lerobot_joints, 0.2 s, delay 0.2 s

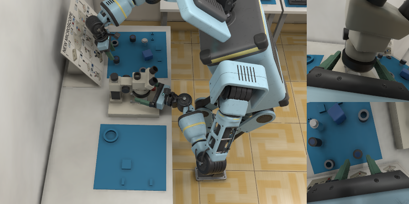R joints 111 19 -105 54 -74 88 -147, 581 -189 84, -31 0 -95, 1 100 0, 49. L joints 38 35 -69 124 -61 -54 -98, 425 55 107, 94 -34 -5, -34 -94 -1, 99. Torso joints 412. Base. Camera 370 1084 1585, 0 -55 -84, -100 -1 1
{"right_j1.pos": 110.6, "right_j2.pos": 18.9, "right_j3.pos": -104.7, "right_j4.pos": 53.5, "right_j5.pos": -74.1, "right_j6.pos": 88.4, "right_j7.pos": -146.7, "right_grip.pos": 45, "left_j1.pos": 37.8, "left_j2.pos": 34.6, "left_j3.pos": -69.3, "left_j4.pos": 123.7, "left_j5.pos": -60.6, "left_j6.pos": -53.9, "left_j7.pos": -97.9, "left_grip.pos": 90, "t1.pos": 411.6, "forward.pos": 0.0, "left.pos": 0.0, "turn_left.pos": 0.0}

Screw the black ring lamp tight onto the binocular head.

{"right_j1.pos": 110.7, "right_j2.pos": 19.0, "right_j3.pos": -104.7, "right_j4.pos": 53.6, "right_j5.pos": -74.1, "right_j6.pos": 88.4, "right_j7.pos": -146.7, "right_grip.pos": 45, "left_j1.pos": 44.2, "left_j2.pos": 48.5, "left_j3.pos": -64.6, "left_j4.pos": 120.9, "left_j5.pos": -66.7, "left_j6.pos": -14.4, "left_j7.pos": -77.5, "left_grip.pos": 90, "t1.pos": 411.6, "forward.pos": -0.1, "left.pos": 0.1, "turn_left.pos": 0.0}
